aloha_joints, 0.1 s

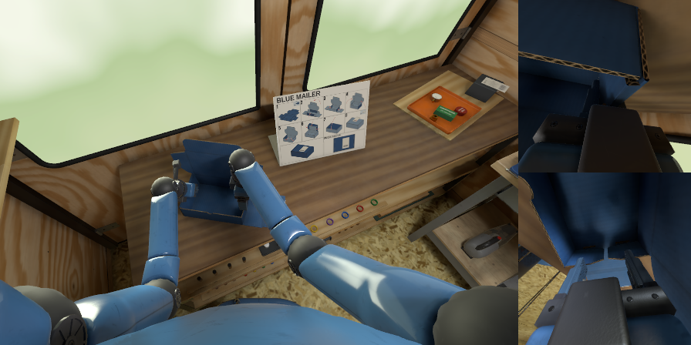R joints -31 26 71 1 -97 -51, 512 52 80, -1 1 -100, 99 -13 -1, 70. L joints 11 6 85 12 -64 158, 576 270 34, 49 -10 -86, 15 99 -3, 20. Torso joints 706. Base. Head 0 56. Camera 97 -1 860, 56 0 -83, 0 -100 0
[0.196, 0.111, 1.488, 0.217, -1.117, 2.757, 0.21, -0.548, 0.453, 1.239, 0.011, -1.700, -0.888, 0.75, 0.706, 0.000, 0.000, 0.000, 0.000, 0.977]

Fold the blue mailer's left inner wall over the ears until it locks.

[0.185, 0.114, 1.470, 0.183, -1.096, 2.774, 0.00, -0.545, 0.459, 1.205, 0.015, -1.684, -0.890, 0.76, 0.705, 0.000, 0.000, 0.000, 0.000, 0.977]
